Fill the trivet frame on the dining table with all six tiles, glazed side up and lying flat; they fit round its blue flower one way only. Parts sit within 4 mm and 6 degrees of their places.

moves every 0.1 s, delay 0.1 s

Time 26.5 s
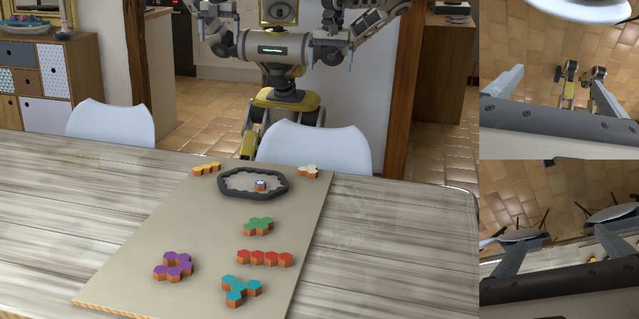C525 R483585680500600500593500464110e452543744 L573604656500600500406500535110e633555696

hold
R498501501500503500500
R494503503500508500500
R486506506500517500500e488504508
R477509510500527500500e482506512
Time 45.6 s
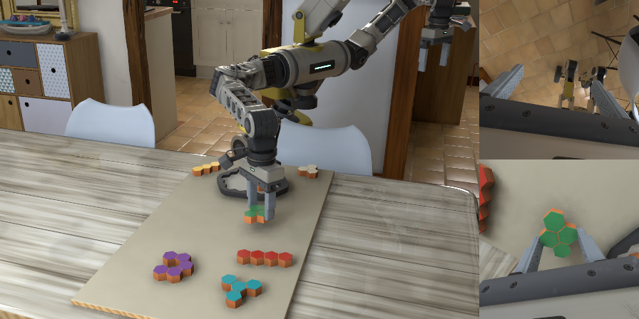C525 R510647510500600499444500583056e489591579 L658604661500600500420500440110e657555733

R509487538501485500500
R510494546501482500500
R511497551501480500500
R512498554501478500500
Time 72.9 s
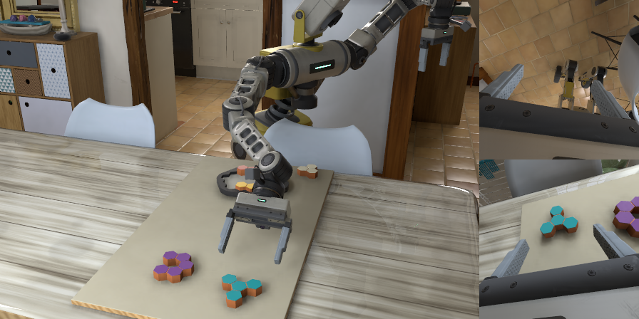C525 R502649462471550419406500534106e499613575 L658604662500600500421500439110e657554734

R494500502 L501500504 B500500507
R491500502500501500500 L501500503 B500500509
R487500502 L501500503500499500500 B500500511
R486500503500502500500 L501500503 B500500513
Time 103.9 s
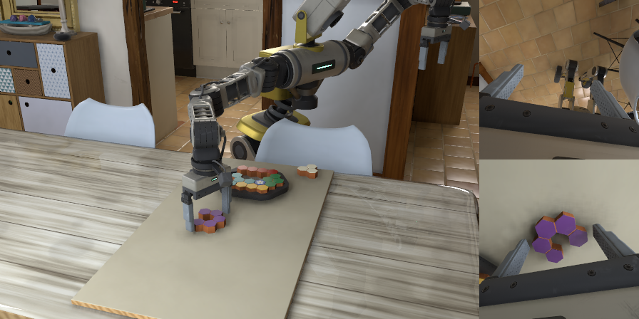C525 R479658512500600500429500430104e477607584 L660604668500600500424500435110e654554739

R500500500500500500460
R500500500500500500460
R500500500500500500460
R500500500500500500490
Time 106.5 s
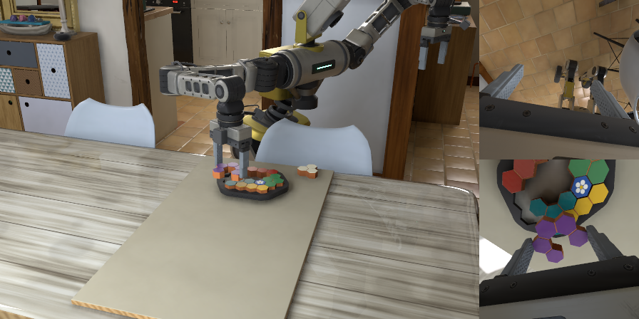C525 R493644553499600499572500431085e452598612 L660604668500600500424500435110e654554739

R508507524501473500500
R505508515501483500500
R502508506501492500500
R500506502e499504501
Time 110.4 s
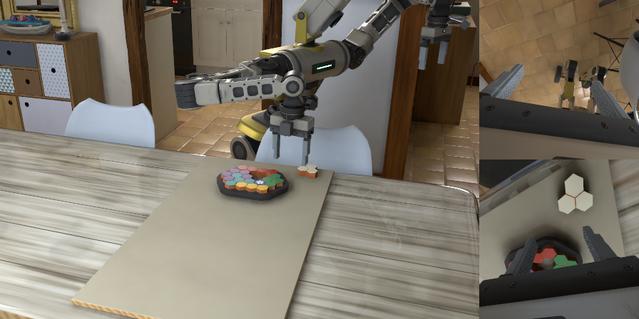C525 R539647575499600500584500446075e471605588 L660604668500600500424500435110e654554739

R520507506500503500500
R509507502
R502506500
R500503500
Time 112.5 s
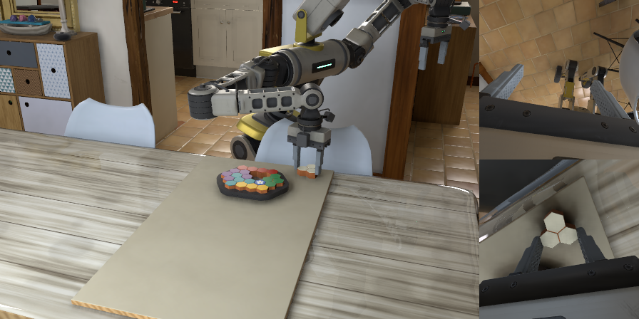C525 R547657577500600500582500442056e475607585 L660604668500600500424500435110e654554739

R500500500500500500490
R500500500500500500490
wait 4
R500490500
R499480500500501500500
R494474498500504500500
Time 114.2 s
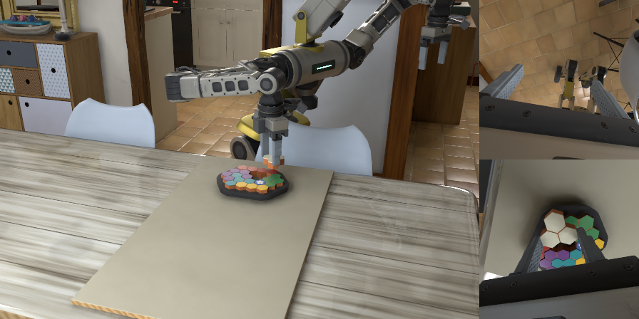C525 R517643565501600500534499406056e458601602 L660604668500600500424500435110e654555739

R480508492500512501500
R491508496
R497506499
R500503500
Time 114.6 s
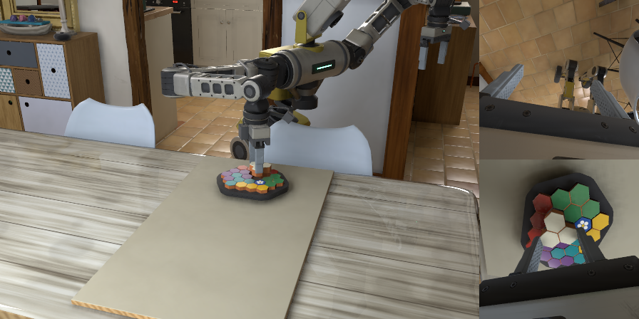C525 R510647562500600500519500402056e454599608 L660604668500600500424500435110e654555739

hold
hold
R500501500
R499503500500501500500
R499504500
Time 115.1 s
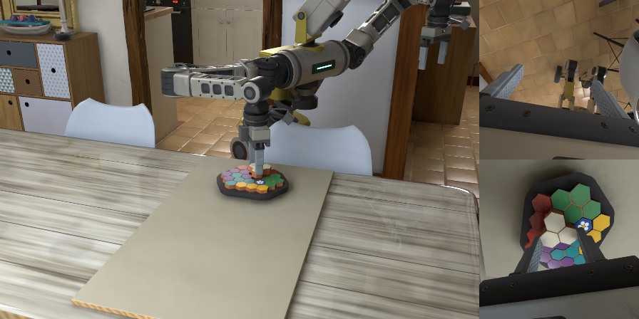C525 R509648562500600500520500402056e454599608 L660604668500600500424500435110e654555739

R500505500
R500507500
R500508501
R500507501
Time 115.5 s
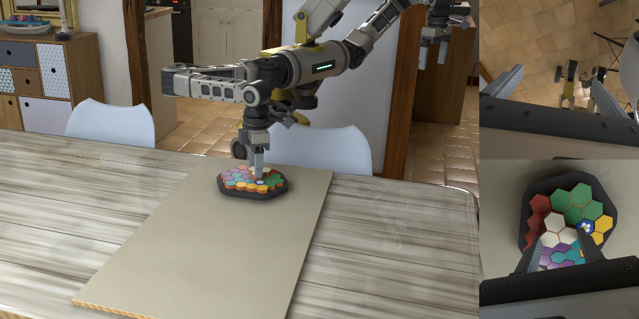C525 R509650562500600500519500402056e454599608 L660604668500600500424500435110e654555739

R500505500
R500503500
hold
hold
R500501500500500500510
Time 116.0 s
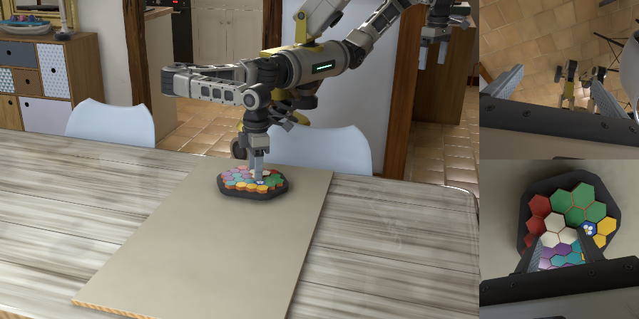C525 R509652563500600500519500402056e454598609 L660604668500600500424500435110e654555739

R500501500500500500506
hold
hold
hold
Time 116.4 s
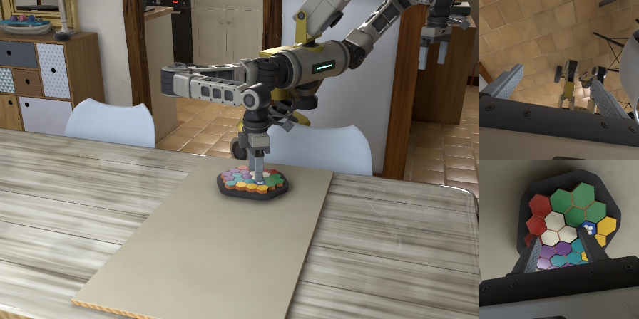C525 R509652563500600500519500402062e454598609 L660604668500600500424500435110e654555739

hold
R500491500
R500481500500500500540
R500469501500500500540
R500460504500500500530e502504496
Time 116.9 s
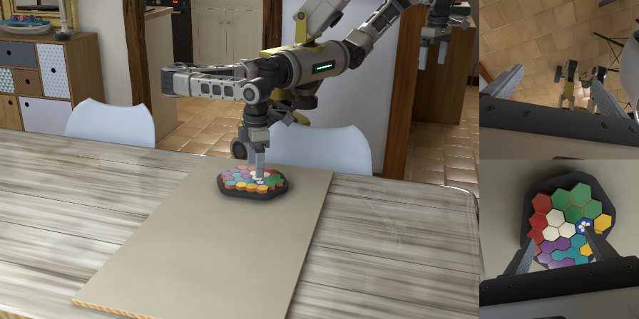C525 R509647563500600500519500402095e454599609 L660604668500600500424500435110e654555739

R501457507e503505494
R501458509e505503492
R501466510e505502492
R501476509
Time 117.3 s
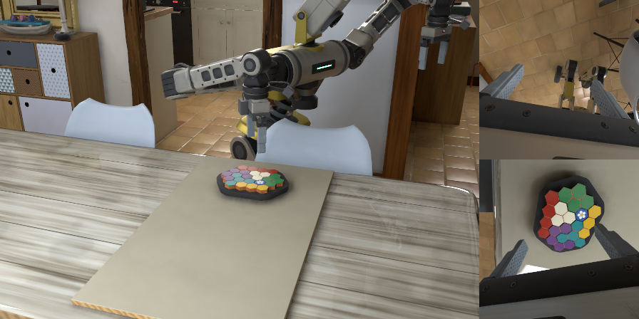C525 R510629566500600499519499402110e455600606 L660604668500600500424500435110e654554739

R501485506
R501492504
R500497502
hold
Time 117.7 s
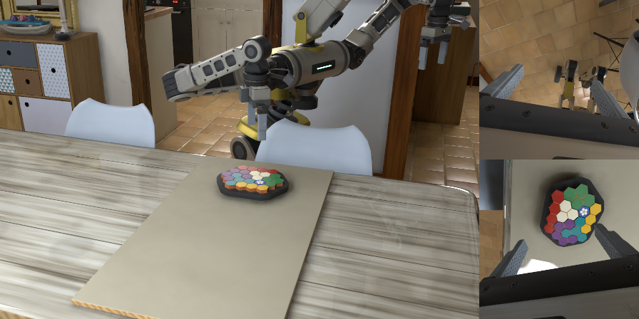C525 R510623568500600500519500402110e456600604 L660604668500600500424500435110e654555739

hold
hold
hold
hold
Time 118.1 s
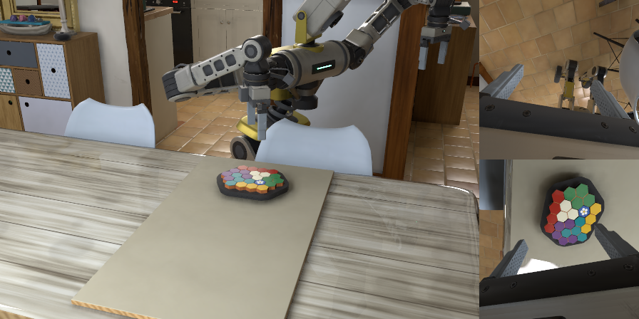C525 R510623568500600500519500402110e456600604 L660604668500600500424500435110e654555739

hold
hold
hold
hold
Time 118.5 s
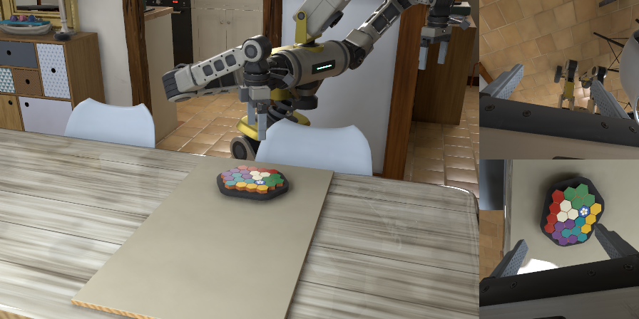C525 R510623568500600500519500402110e456600604 L660604668500600500424500435110e654555739

done
